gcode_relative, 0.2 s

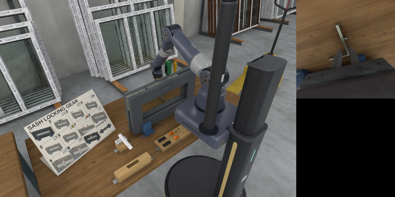R 517 -37 790, -32 0 -95, 1 -100 0, 26. Base. Camera -458 743 1629, 68 -45 -57, -58 -81 -6

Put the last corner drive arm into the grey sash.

G91 G1 X-2.1 Y-0.9 Z-14.9 A0.0 B0.0 C0.0 S19.0
